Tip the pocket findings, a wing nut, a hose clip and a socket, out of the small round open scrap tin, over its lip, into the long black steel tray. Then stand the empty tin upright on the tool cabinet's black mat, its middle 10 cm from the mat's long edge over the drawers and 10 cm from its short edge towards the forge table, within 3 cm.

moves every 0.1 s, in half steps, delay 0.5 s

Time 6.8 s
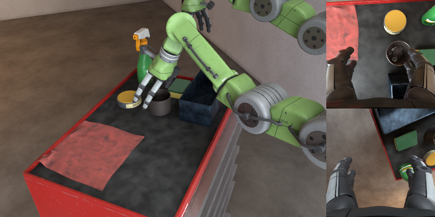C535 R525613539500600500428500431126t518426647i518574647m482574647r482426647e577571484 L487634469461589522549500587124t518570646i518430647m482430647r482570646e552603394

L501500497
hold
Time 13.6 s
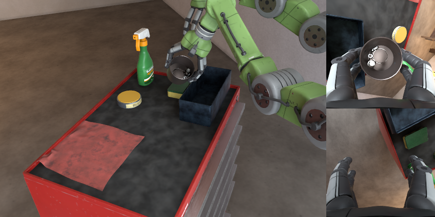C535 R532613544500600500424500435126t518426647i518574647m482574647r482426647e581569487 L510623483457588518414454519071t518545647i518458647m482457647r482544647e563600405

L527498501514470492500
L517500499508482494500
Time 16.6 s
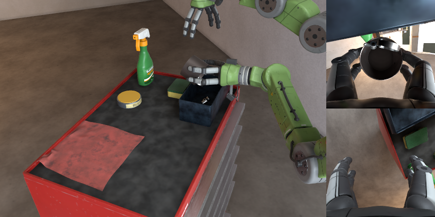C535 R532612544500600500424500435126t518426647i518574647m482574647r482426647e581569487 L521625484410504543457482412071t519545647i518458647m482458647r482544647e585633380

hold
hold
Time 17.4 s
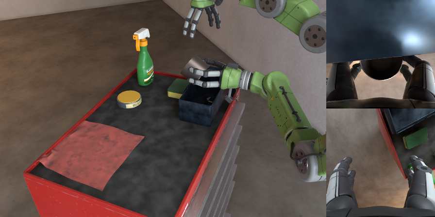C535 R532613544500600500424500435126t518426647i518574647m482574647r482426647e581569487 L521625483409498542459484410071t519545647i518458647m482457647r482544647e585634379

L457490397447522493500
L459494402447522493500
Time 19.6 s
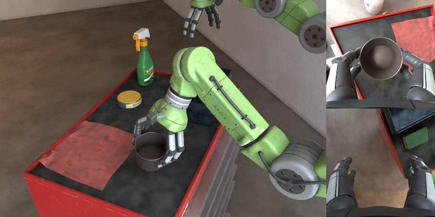C535 R532613544500600500424500435126t518426647i518574647m482574647r482426647e581569487 L485639397459589482433484573071t519545647i518458647m482458647r482544647e563618363

L502522495
L501512497
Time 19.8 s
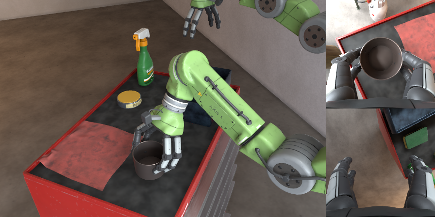C535 R532613544500600500424500435126t518426647i518574647m482574647r482426647e581569487 L484644395460587471438497578071t519545647i518458647m482458647r482544647e563618364

L502506499500502500500
hold
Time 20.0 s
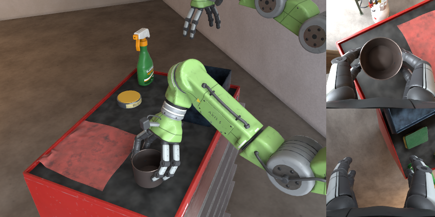C535 R532613544500600500424500435126t518426647i518574647m482574647r482426647e581569487 L483649393459586468439500579071t519545647i518458647m482458647r482544647e563620363

hold
hold
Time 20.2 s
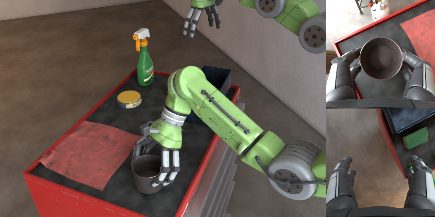C535 R532612544500600500424500435126t518426647i518574647m482574647r482426647e581569487 L483651393459586469439500579071t519545647i518458647m482458647r482544647e564621363

Lt500494500i500510499m500511499r500489499
Lt500498500i500503500m500504500r500496500
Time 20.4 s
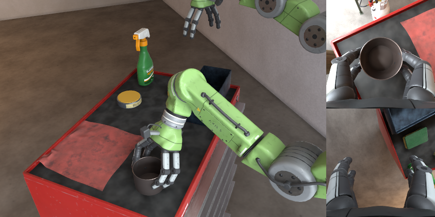C535 R532613544500600500424500435126t518426647i518574647m482574647r482426647e581569487 L483652393459586469439500579071t519545647i518458647m482457647r482544647e564622363

Lt500501500i500499500m500499500r500501500
Lt500501500i500499500m500499500r500501500
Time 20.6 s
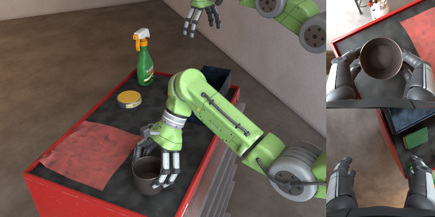C535 R532613544500600500424500435126t518426647i518574647m482574647r482426647e581569487 L484652393459586469439500580071t519545647i518458647m482457647r482544647e564622363

Lt500502500i500498500m500498500r500502500
Lt500502500i500498500m500498500r500502500
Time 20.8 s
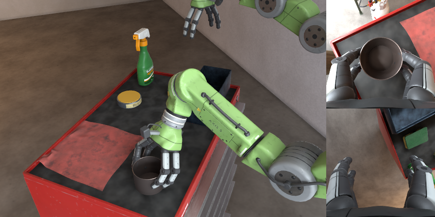C535 R532613544500600500424500435126t518426647i518574647m482574647r482426647e581569487 L484652393459586469439500580071t519545647i518458647m482457647r482544647e564622363

Lt500506500i500493500m500493500r500506500
Lt500511500i500487500m500488500r500511500
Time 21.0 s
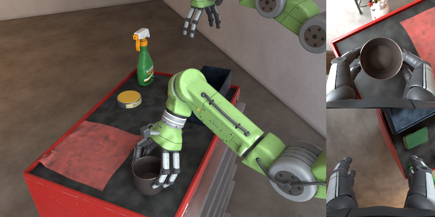C535 R532613544500600500424500435126t518426647i518574647m482574647r482426647e581569487 L484652393459586469439500580073t519546647i518457647m482457647r482545647e564622363

Lt500511500i500486500m500486500r500513500
hold
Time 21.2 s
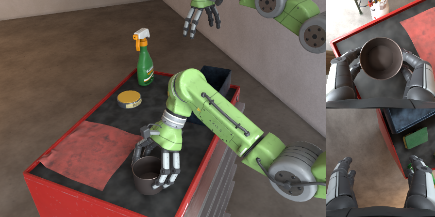C535 R532613544500600500424500435126t518426647i518574647m482574647r482426647e581569487 L484652393459586469439500580075t519547647i518456647m482456647r482546647e564622363

hold
hold
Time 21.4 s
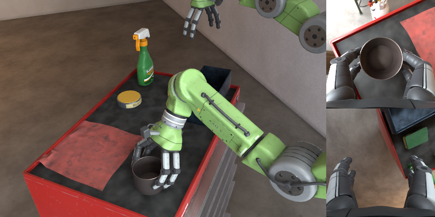C535 R532613544500600500424500435126t518426647i518574647m482574647r482426647e581569487 L484652393459586469439500580079t519549647i518454647m482454647r482547647e564622363

hold
hold
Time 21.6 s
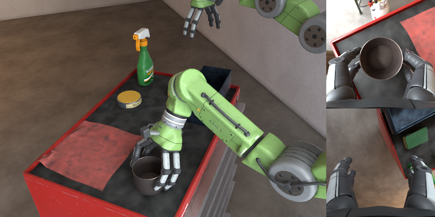C535 R532613544500600500424500435126t518426647i518574647m482574647r482426647e581569487 L484652393459586469439500580097t519557647i518445647m482445647r482555647e564622363

L501496497
L506480499
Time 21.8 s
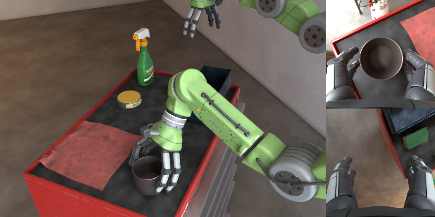C535 R532613544500600500424500435126t518426647i518574647m482574647r482426647e581569487 L484652393459586469439500580103t519560647i518441647m482440647r482560647e564622363

L513460505
L517432510
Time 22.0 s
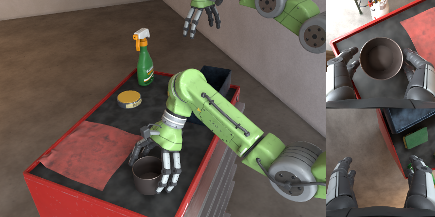C535 R532613544500600500424500435126t518426647i518574647m482574647r482426647e581569487 L484652393459586469439500580104t519560647i518440647m482440647r482560647e564622363

L521410513
L524398514
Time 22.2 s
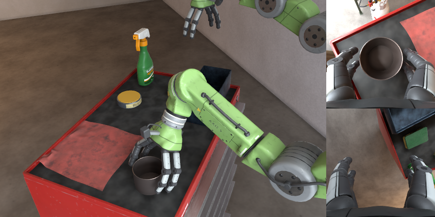C535 R532613544500600500424500435126t518426647i518574647m482574647r482426647e581569487 L483652393459586469439500580104t519560647i518440647m482440647r482560647e564622363

L521400513
L517418508
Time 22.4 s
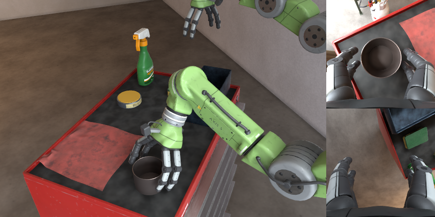C535 R532613544500600500424500435126t518426647i518574647m482574647r482426647e581569487 L485648394459586469439500580104t519560647i518440647m482440647r482560647e564620363

L511442504
L506468499
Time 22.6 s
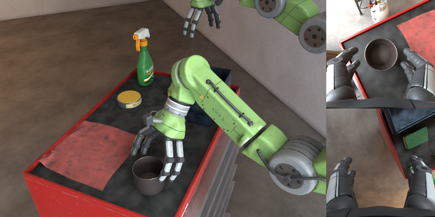C535 R532613544500600500424500435126t518426647i518574647m482574647r482426647e581569487 L487639395459586469440499580104t519560647i518440647m482440647r482560647e564615365

hold
Re498502501 L501498497e500490500
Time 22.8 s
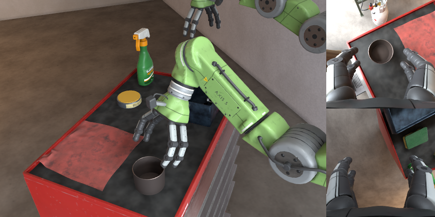C535 R532613544500600500424500435126t518426647i518574647m482574647r482426647e581569487 L489628397459586469440499580104t519560647i518440647m482440647r482560647e563608366

hold
hold
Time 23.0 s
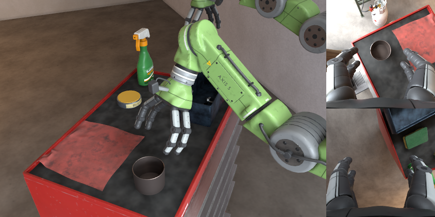C535 R532613544500600500424500435126t518426647i518574647m482574647r482426647e581569487 L490622398459586469440500580104t519560647i518440647m482440647r482560647e563603367

hold
hold
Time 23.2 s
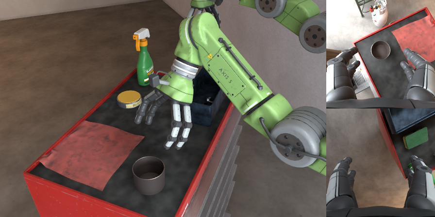C535 R532613544500600500424500435126t518426647i518574647m482574647r482426647e581569487 L490620398459586469439500580104t519560647i518440647m482440647r482560647e563602367

hold
hold
